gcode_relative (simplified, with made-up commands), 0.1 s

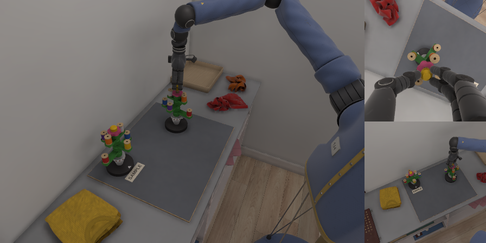R 779 -448 280, 0 2 -100, -12 99 2, 19, tips 0 -21 176, 15 20 178, -15 21 177. Base. Camera 594 651 987, 10 -75 -65, -98 -17 4

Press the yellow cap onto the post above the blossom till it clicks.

G91 G1 X-0.1 Y-0.1 Z-1.7 A1.6 B0.1 C0.0 S4.6
